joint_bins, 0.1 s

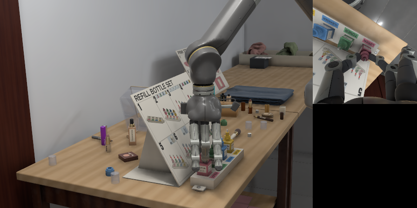R joints -54 40 2 96 -15 51 -72, 384 482 94, 0 0 -100, -43 90 0, 20, tips 0 -23 175, 30 108 170, 0 20 178, -30 103 172. Torso joints 749. Base. Camera -64 1630 543, 45 -86 -24, -89 -46 -3

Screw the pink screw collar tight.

118 129 115 128 139 128 163 9 128 127 129 128 128 128 128 130 129 128 127 129 128 128 128 128
